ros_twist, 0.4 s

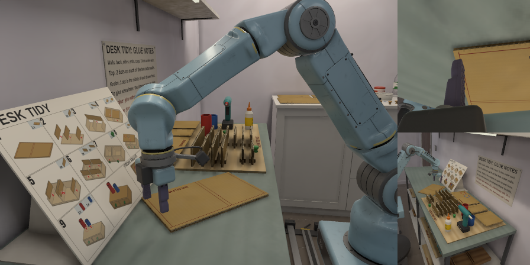R 550 170 916, -4 5 -100, 71 -70 -6, 72. Base. Camera 374 657 1205, 19 -95 -26, -98 -19 -3

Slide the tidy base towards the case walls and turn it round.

twist: {linear: {x: -0.030, y: -0.015, z: 0.000}, angular: {x: -0.03, y: 0.00, z: 0.46}}
gripper: {position: 0.072}
cmd_vel: {linear: {x: 0.000, y: 0.000}, angular: {z: 0.000}}
